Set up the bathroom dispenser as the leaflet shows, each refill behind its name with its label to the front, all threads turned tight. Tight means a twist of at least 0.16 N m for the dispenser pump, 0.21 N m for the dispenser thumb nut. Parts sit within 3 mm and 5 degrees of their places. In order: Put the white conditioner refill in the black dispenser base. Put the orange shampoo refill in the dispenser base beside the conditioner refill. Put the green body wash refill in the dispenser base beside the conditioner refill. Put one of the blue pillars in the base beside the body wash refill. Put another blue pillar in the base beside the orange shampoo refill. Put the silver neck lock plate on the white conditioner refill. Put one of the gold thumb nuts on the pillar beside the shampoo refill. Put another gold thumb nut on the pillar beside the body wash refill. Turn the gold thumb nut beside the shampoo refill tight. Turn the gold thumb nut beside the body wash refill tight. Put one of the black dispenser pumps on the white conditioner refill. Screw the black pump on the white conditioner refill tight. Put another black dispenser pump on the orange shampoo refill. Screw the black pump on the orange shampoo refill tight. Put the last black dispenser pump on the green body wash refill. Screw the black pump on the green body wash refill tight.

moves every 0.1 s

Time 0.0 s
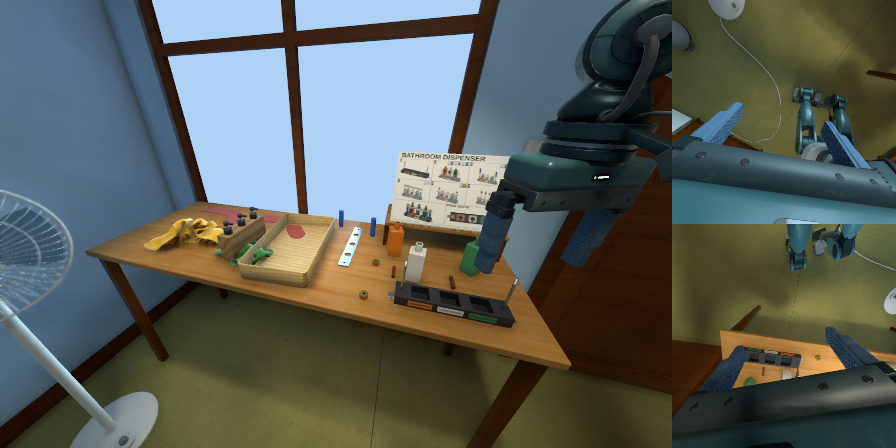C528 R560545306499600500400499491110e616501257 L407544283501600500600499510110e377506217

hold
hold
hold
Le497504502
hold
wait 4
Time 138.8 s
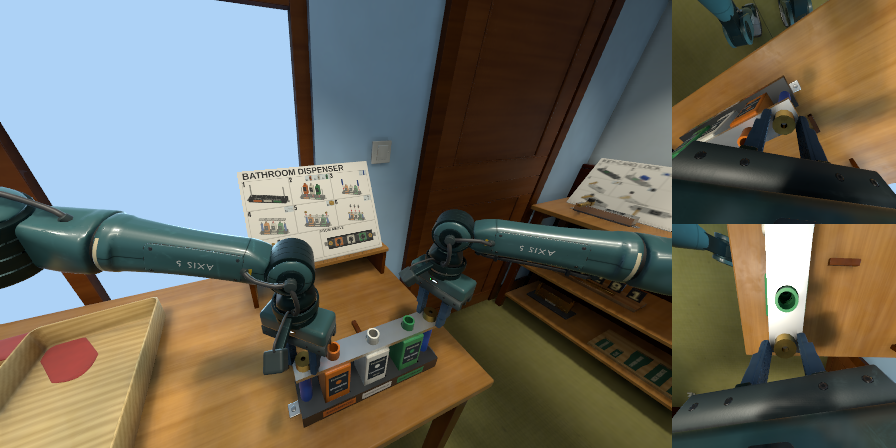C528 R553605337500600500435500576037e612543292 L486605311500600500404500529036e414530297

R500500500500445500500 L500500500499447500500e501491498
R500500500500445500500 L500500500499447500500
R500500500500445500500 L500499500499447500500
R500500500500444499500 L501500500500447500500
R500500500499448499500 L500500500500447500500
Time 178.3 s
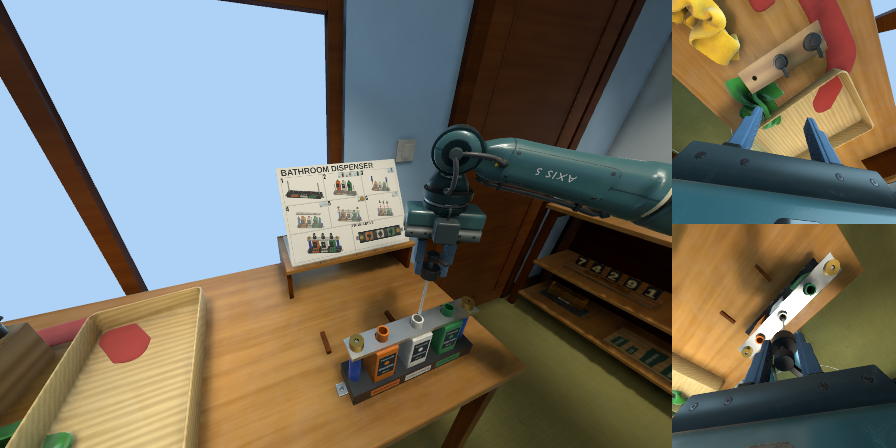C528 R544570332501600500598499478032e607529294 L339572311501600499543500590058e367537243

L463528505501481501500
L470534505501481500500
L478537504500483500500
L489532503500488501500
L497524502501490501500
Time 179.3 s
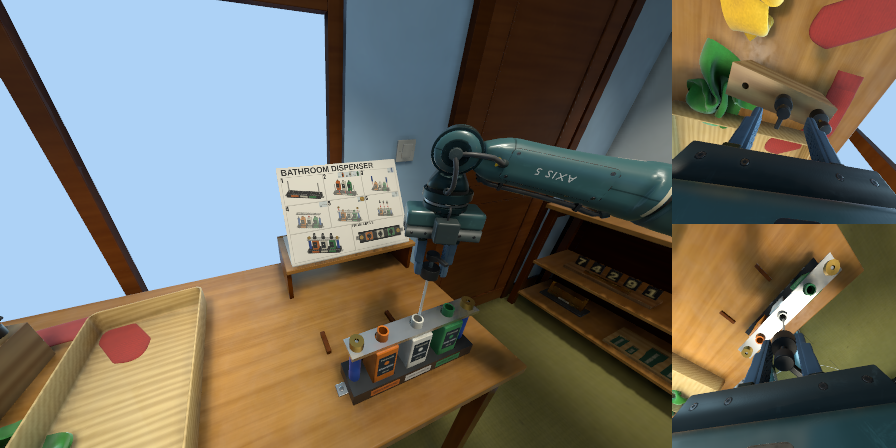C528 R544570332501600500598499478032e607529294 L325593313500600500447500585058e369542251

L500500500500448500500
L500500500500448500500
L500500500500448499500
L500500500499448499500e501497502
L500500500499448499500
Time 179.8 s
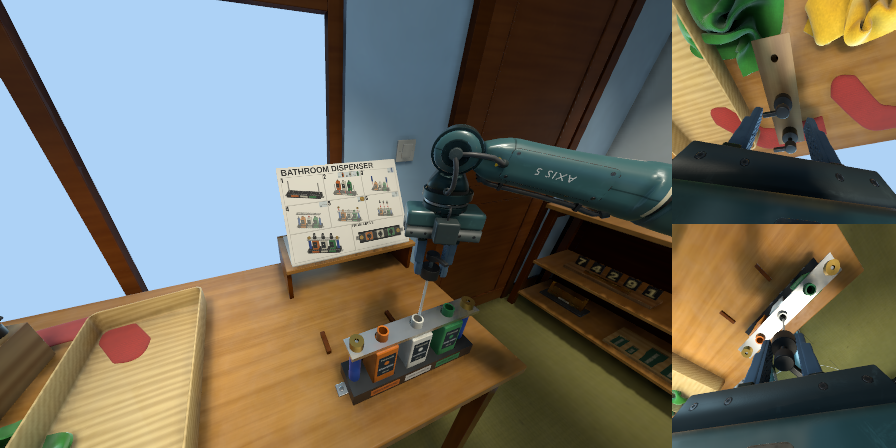C528 R544570332501600500598499478032e607529294 L325593313500600500400500506058e369542251

L500499501500448500500
L500500500500449500500
L500500499499449499500
L500500500499448499500
L500500500500448499500
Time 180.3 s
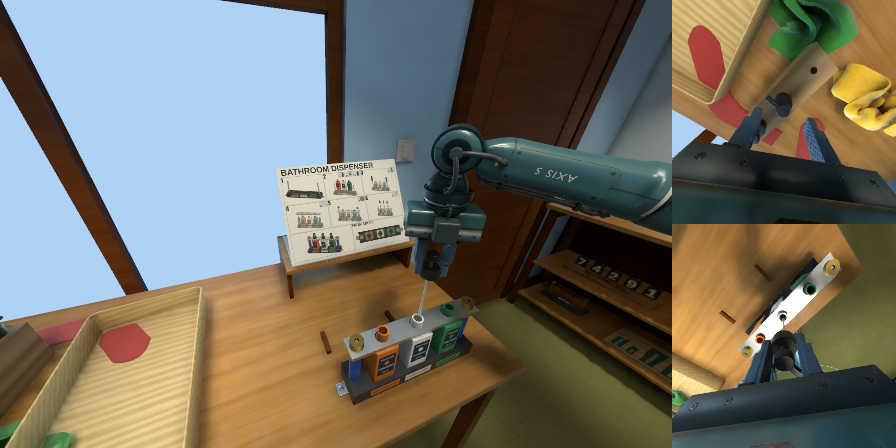C528 R544570332501600500598499478032e607529294 L325593313500600500438500422058e369542251

L500500500500448499500
L500500500499448499500
L501500501499448499500e501496501
L500500500499449500500
L500500499500452500500
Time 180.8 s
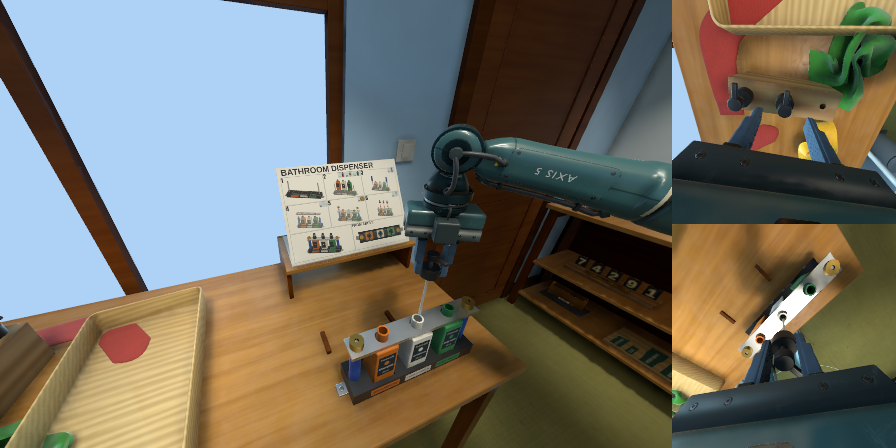C528 R544570332501600500598499478032e607529294 L325593313500600500527500404058e369541251

L500500500500469499500
L500500500
hold
hold
R500508500500497500500
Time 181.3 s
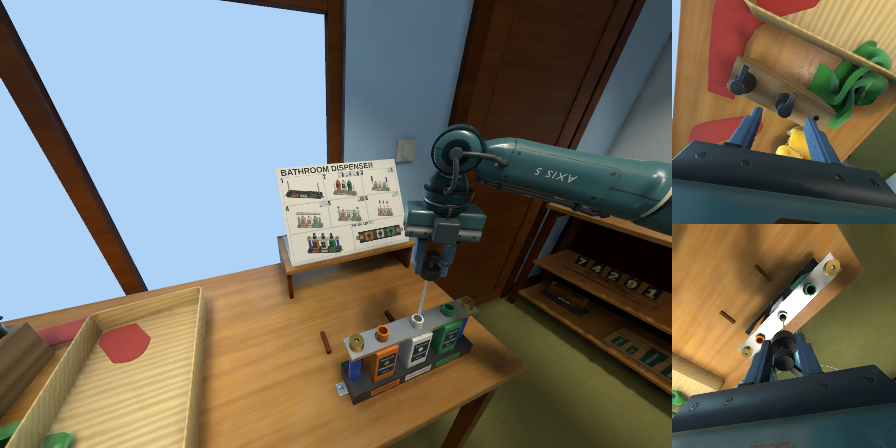C528 R544570332501600500598499478032e607529294 L325593313500600500552500415058e369541251

R499518501500495500500
R499529501
R500537501
R500540500
R500539500
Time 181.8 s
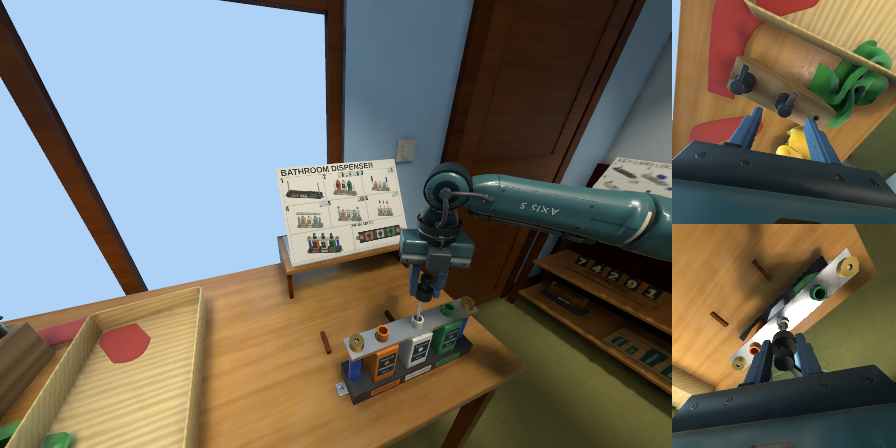C528 R544586333501600500598499483032e608535295 L325593313500600500552500415058e369541251

R500531500
R500521500
R500511500
hold
hold
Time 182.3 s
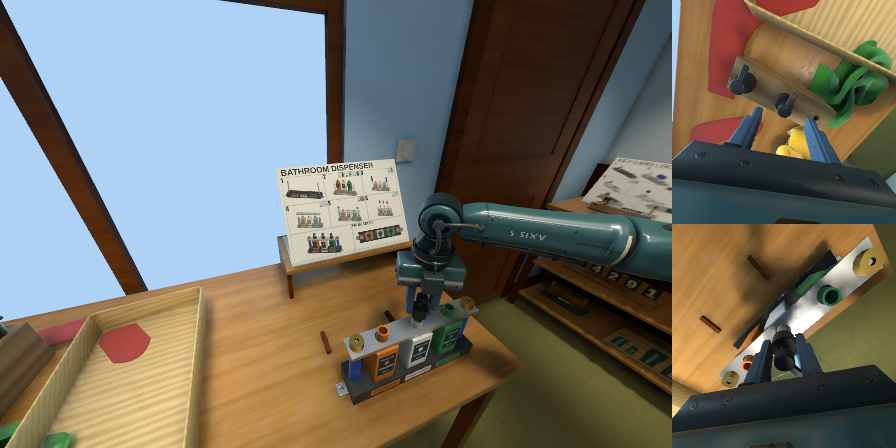C528 R544596333501600500598499483032e608539295 L325593313500600500552500415058e369541251

hold
R500501500
R500503500
R500505499
R500506499
R500505500500500501500
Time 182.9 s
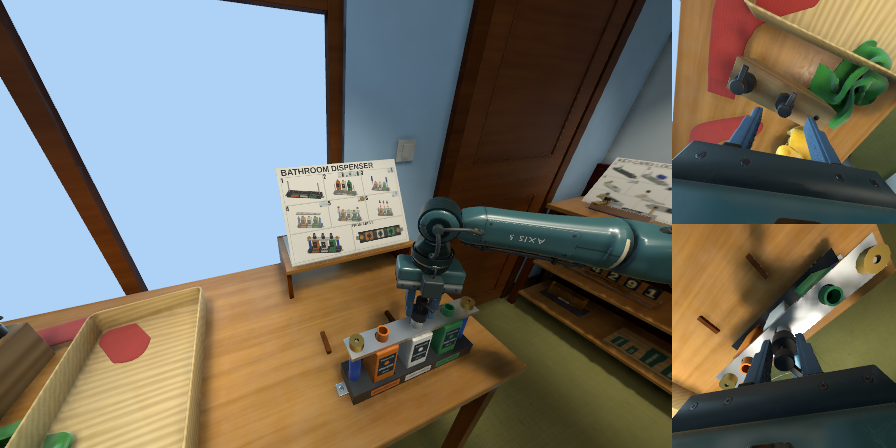C528 R544598333501600500598499483032e608540295 L325593313500600500552500415058e369541251

R500504500
R500503500
R500504500e498497501
R500504500
R500503500
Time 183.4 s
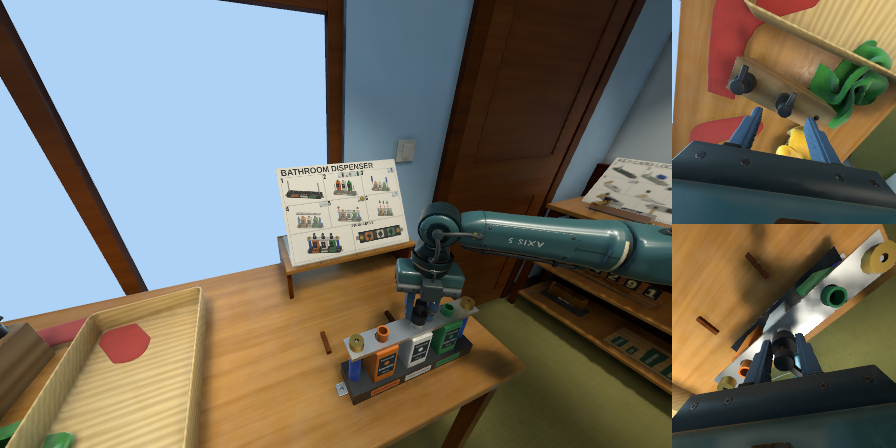C528 R544600333500600500598500483032e609540295 L325593313500600500552500415058e369541251

R500504500
R500503500
R500502500
hold
hold
R500501500500520500500
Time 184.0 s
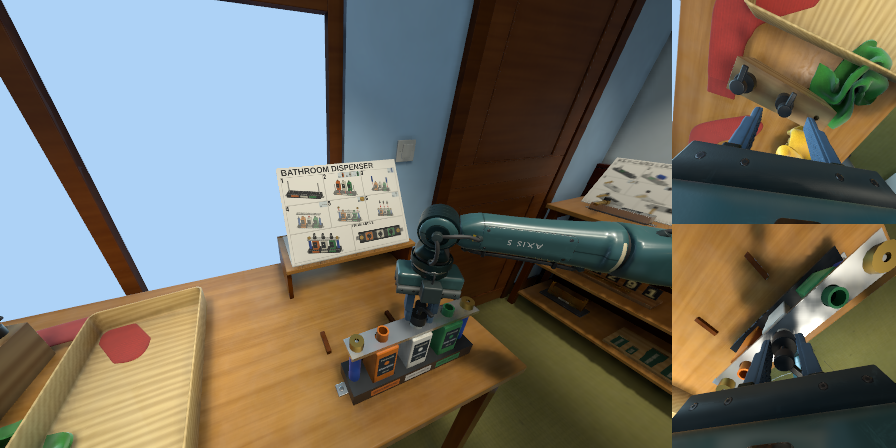C528 R544601333501600500598499480032e609541295 L325593313500600500552500415058e369541251

R500501500500541500500
R500501500500551501500
R500501500500552501500
R500501500501552500500e501497499
R500501500501552500500
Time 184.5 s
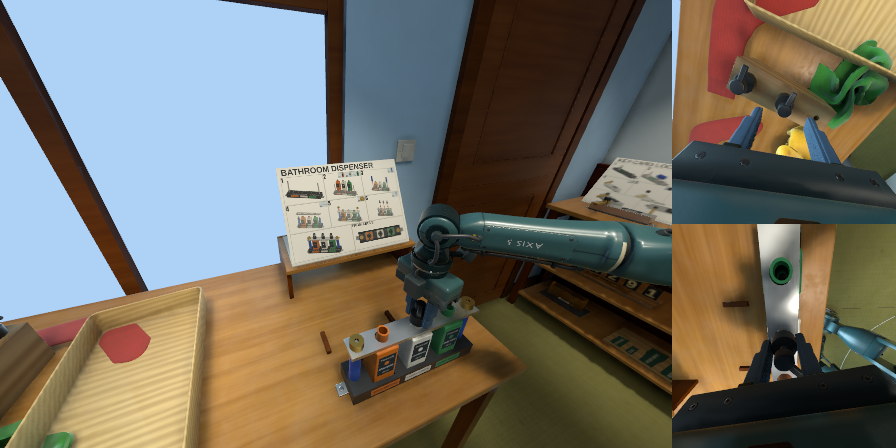C528 R544601333501600499543499410032e608540295 L325593313500600500552500415058e369541251

R499501500501551501500
R499502500500548501540
R499501501500531501500
R500501501
hold
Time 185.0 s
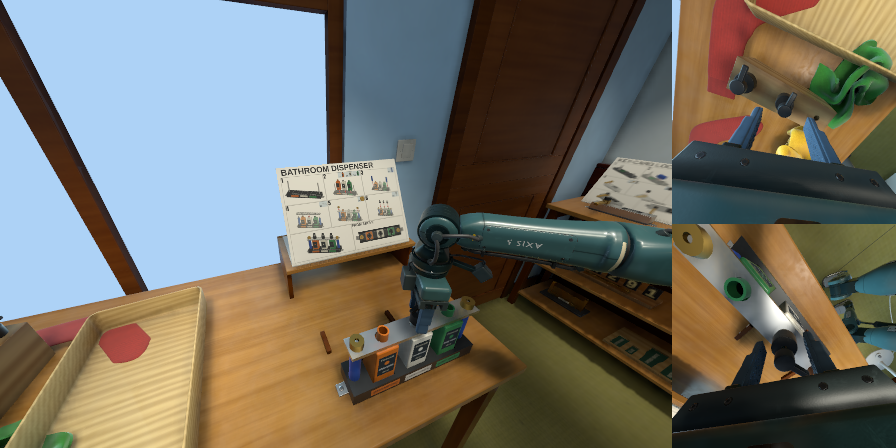C528 R544601333500600499489499401057e609540295 L325593313500600500552500415058e369541251

hold
hold
hold
hold
R500500500500496499500
R500500500500478499500
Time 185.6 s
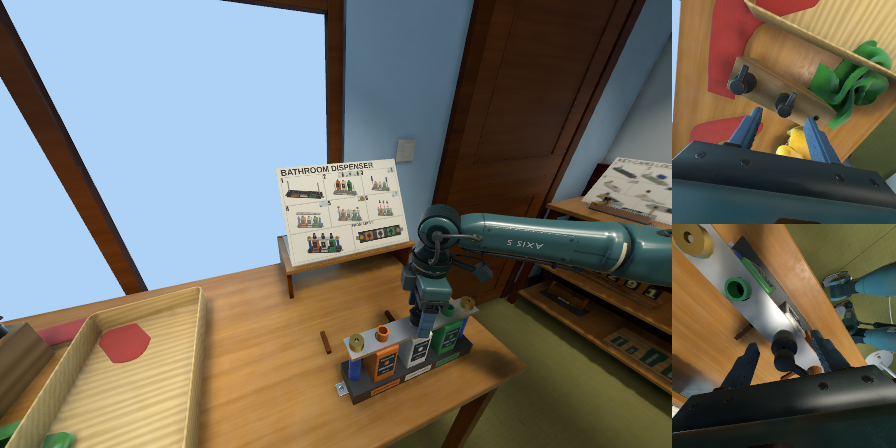C528 R544601333500600499492499400072e608540295 L325593313500600500552500415058e369541251

R500500500500457500500e500499500
R500500500500447500500
R500500500500445500500
R500500500500445500500
R500500500500445500500e501499499
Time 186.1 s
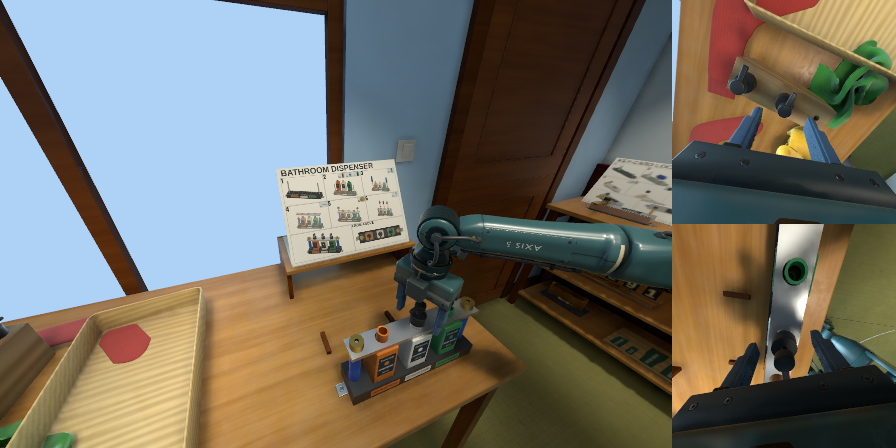C528 R544602333500600500573499432072e609541295 L325593313500600500552500415058e369541251

R500500500500445499500
R500500500500444499500
R500500500500444500500
R500500500500445500500
R500500500500445500500e501499499
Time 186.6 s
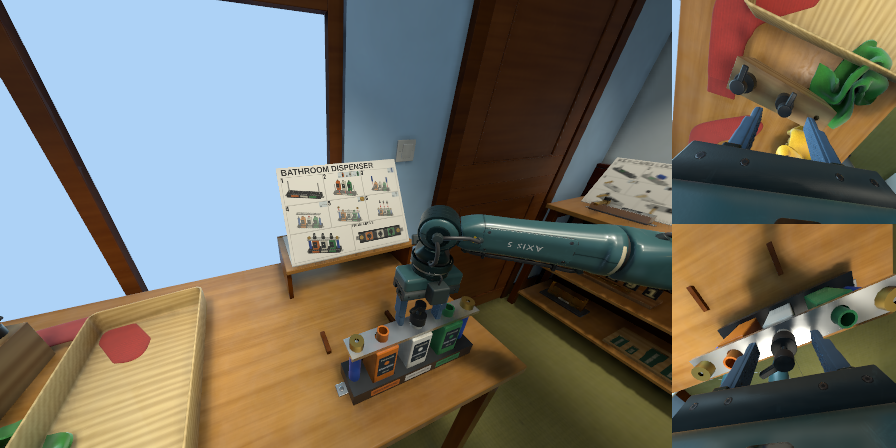C528 R544601333500600501596499526072e609542295 L325593313500600500552500415058e369541251

R500500500500445499500
R500500500500445499500
R500500500499445500500
R500500500499445500500
R500500500500445500500e499498500
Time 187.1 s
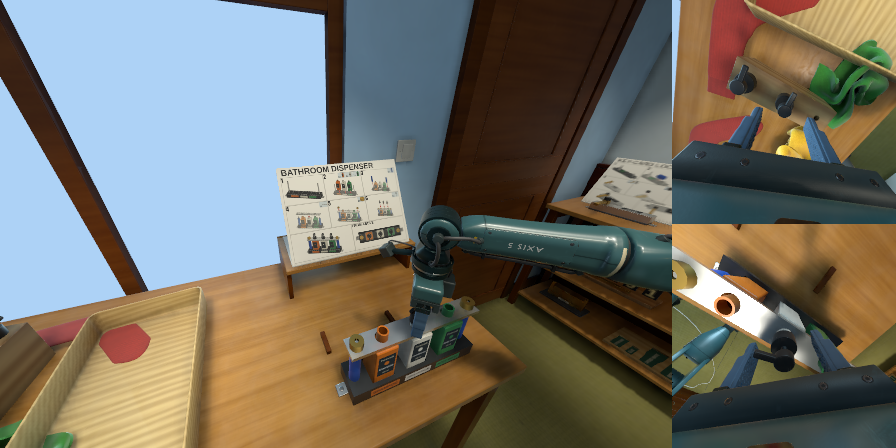C528 R544601333500600500529500596072e609543295 L325593313500600500552500415058e369541251

R499500500500445500500
R499499500500445500500
R500500500500444499500
R501500500500448499500
R500500500500467500500
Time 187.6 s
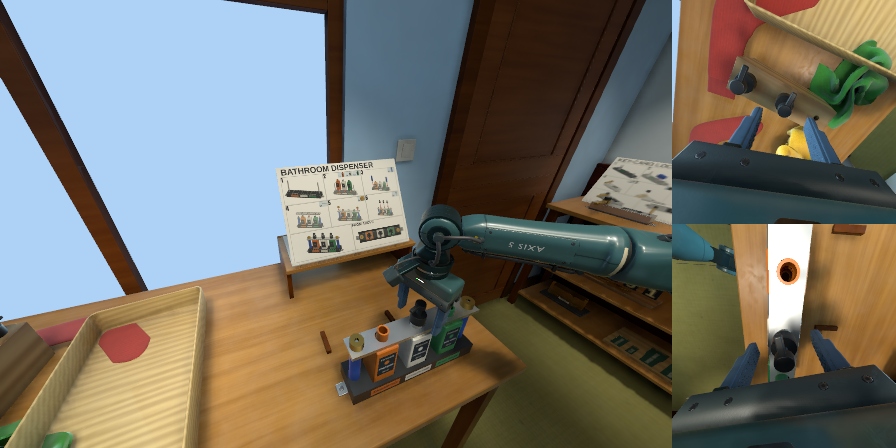C528 R544601333500600500435499576072e609542295 L325592313500600500552500415058e369541251

hold
R500500500500498500500
R500500500500500500460
R500500500500500500460
R500500500500500500460
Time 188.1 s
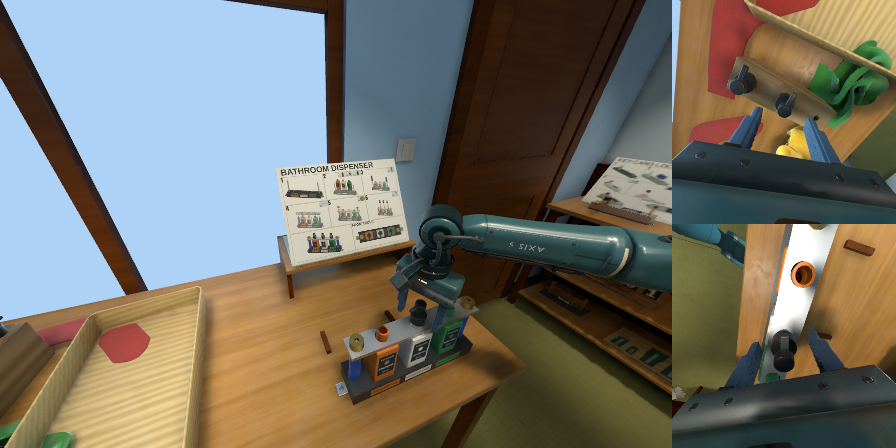C528 R544601333499600501427499568060e609543295 L325593313500600500552500415058e369541251

R500500500500500500460
R500500500500501500460
R500500500500501500460
R500500500500500500467
hold
hold
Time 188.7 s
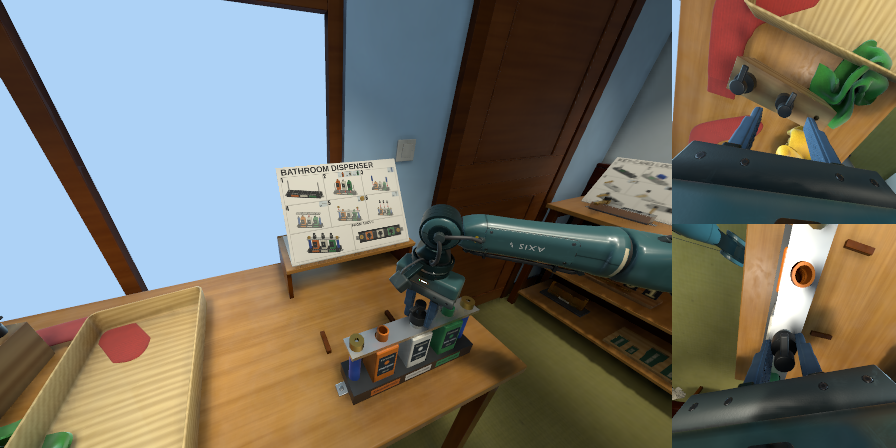C528 R544601333499600501427499568032e609543295 L325593313500600500552500415058e369541251

hold
R500500500500523500500e498495501
R500500500500545500500
R500501500500554500500
R500501500500555501500
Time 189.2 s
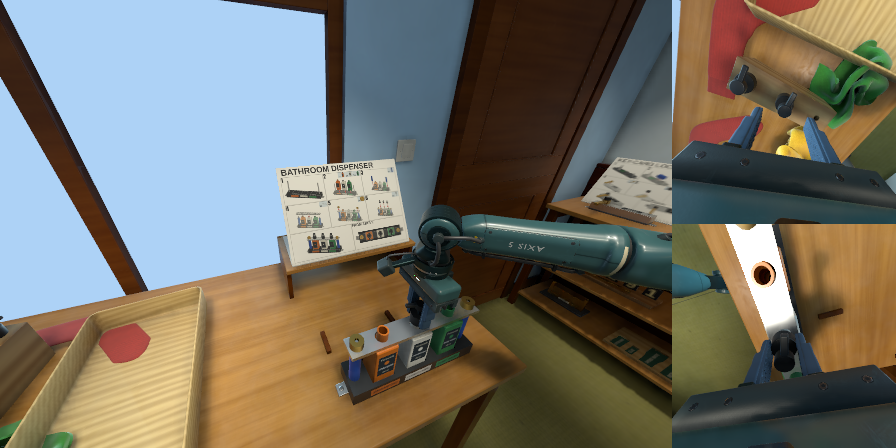C528 R544601333500600501480499598032e609542295 L325593313500600500552500415058e369541251

R500501500500556501500
R500501500500555500500
R500501500500555500500e500496500
R500501500501555501500
R500501500501556501500
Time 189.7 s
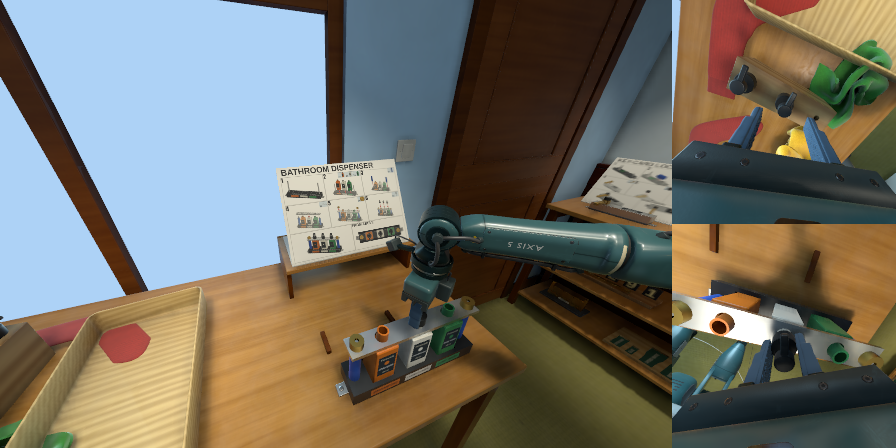C528 R544601333500600500573499568032e609541295 L325593313500600500552500415058e369541251

R500501500501556501500
R499501500500555500500
R499501500500555500500e499498501
R499501500500556500500
R500501500501556501500
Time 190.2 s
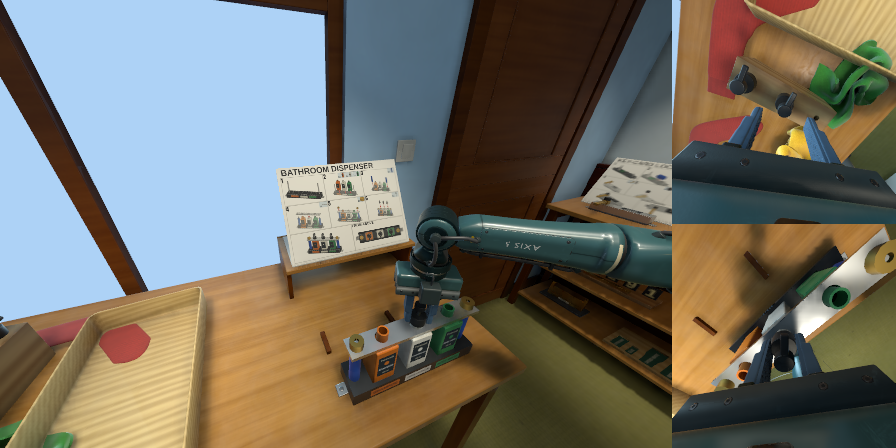C528 R544602333501600500596499473032e608541296 L325593313500600500552500415058e369541251

R500501500501555501500
R499501500501555501500e501498499
R499501500500555501500
R499501500501555501500
R499501500501556501500
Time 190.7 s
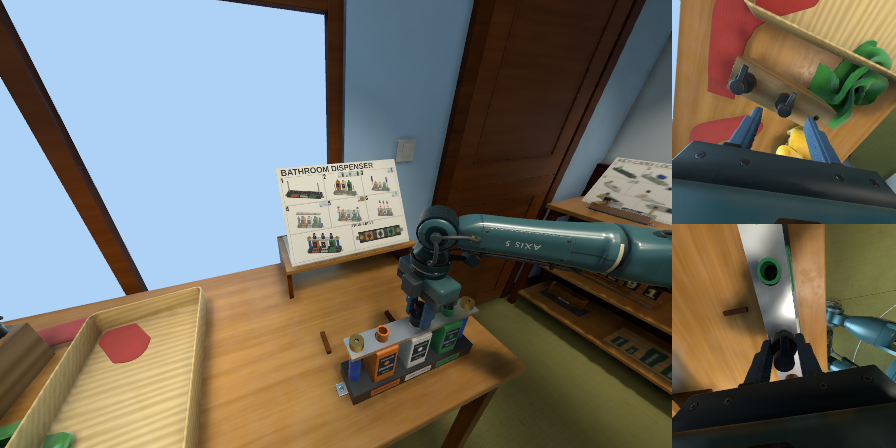C528 R544602333501600499528499404032e608541295 L325593313500600500552500415058e369541251

R500501500501552501540e500496499
R500501501500533501500
hold
R500500500500502500500
hold
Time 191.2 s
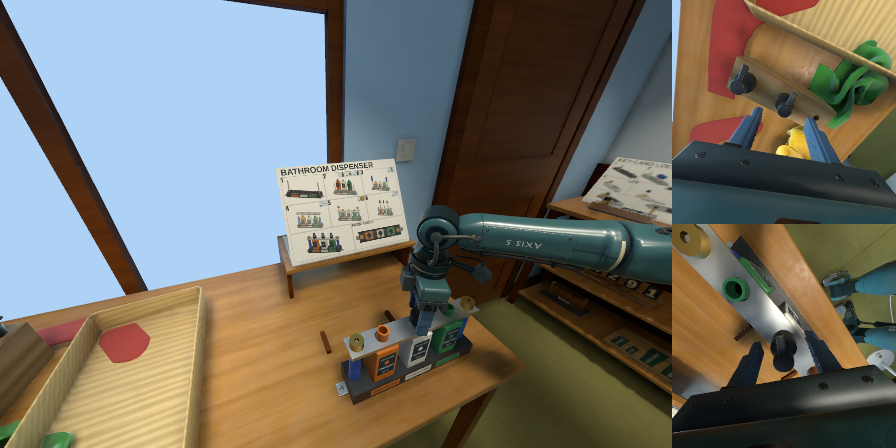C528 R544602333500600499489499401065e608540295 L325592313500600500552500415058e369541251

hold
hold
hold
R500499500500496500500
R500499500500479500500
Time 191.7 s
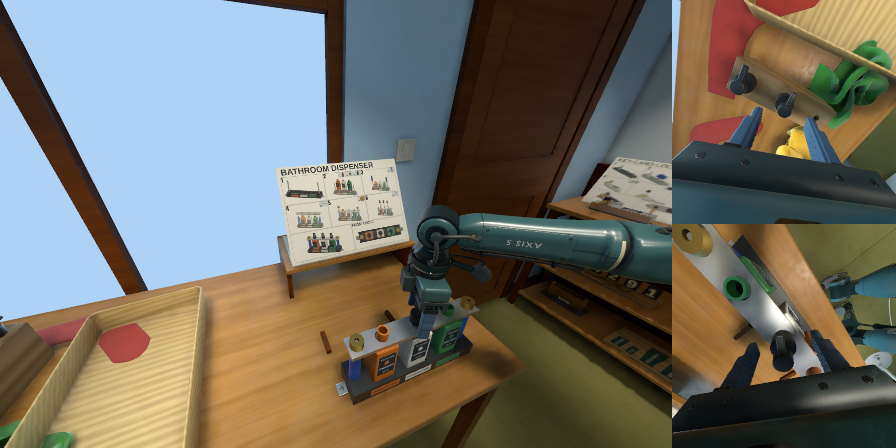C528 R544601333500600499495499400072e608540295 L325593313500600500552500415058e369541251

R500500500500460500500
R500501500500450500500
R500500500500448500500
R500500500500448500500
R500500500500449499500e500497500
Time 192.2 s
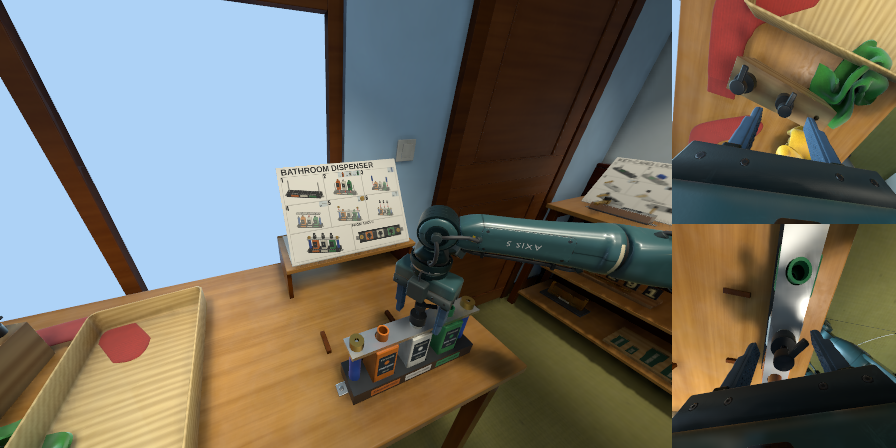C528 R544602333500600499576499435072e608541295 L325593313500600500552500415058e369541251

R500500500500449499500
R500500500500448500500
R500500500500448500500
R500500501500449500500
R500500501500448499500
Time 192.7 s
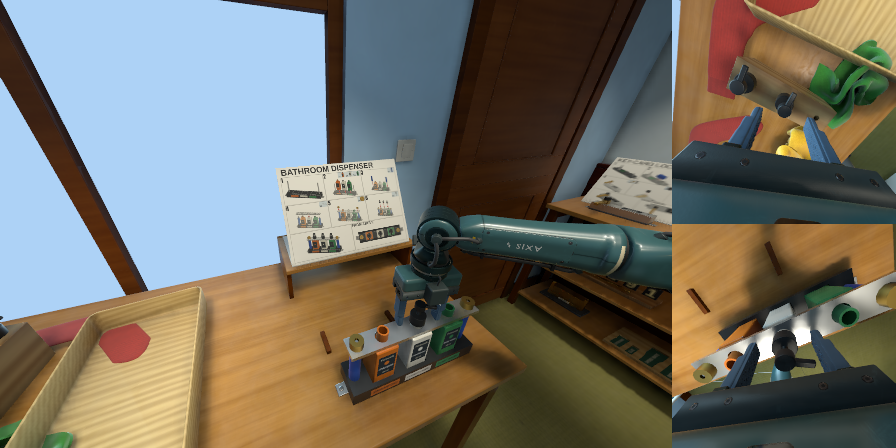C528 R544602333500600500597499523072e609542295 L325593313500600500552500415058e369541251

R500500500500448499500e500500500
R500500500500448500500
R500500500499448500500
R500500500499449500500
R499500500500452500500e501498499
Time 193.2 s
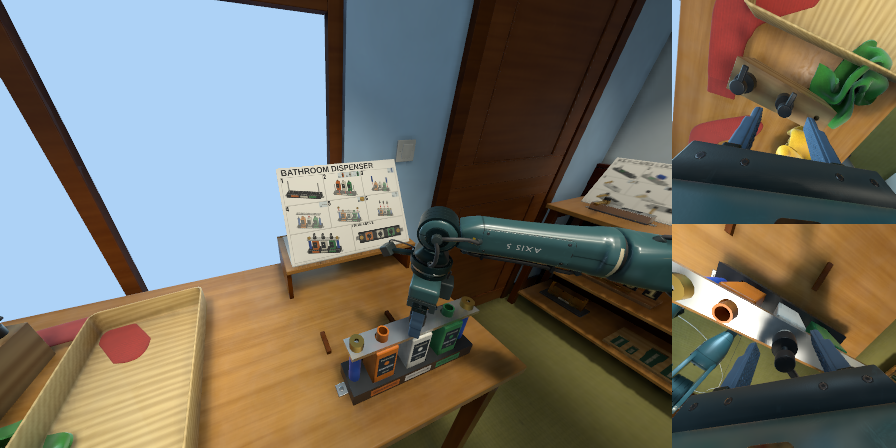C528 R544602333500600500538500592072e609543295 L325593313500600500552500415058e369541251

R500500500500469500500
hold
hold
R500500500500500500460
R500500500500500500460
R500500500500500500460
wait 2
